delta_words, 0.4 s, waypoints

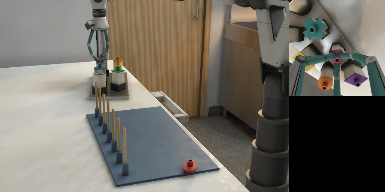R -201 448 1725, 0 100 0, -44 0 90, 11, tips 0 -11 199, 10 7 199, -11 6 199. Base. Camera 1425, 0 34 94, 100 0 0

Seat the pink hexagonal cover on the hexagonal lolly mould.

R down 2 tipaway 0 open 5t500497500i503502500m497501500 B500500500
